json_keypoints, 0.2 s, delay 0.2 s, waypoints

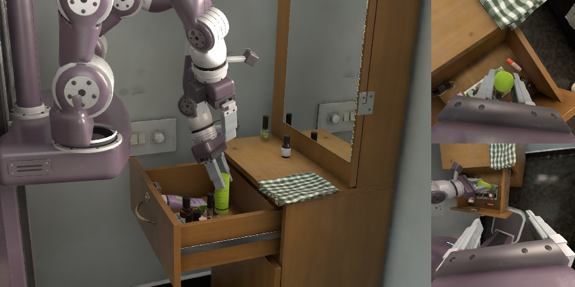R 323 -125 943, 16 36 -92, 39 -88 -28, 94. L 400 108 699, 33 -25 -91, -59 -81 1, 36. Base. Camera 79 -1214 1299, 21 92 -34, 98 -21 2
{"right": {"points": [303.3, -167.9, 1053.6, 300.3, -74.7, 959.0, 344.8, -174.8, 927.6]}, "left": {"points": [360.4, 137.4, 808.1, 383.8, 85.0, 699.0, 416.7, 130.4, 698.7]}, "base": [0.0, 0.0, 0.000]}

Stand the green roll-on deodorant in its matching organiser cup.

{"right": {"points": [303.2, -167.5, 1053.5, 300.2, -74.3, 958.9, 344.8, -174.4, 927.5]}, "left": {"points": [359.2, 137.6, 767.4, 385.9, 89.0, 658.4, 413.2, 126.8, 658.2]}, "base": [-0.1, -0.1, 0.000]}
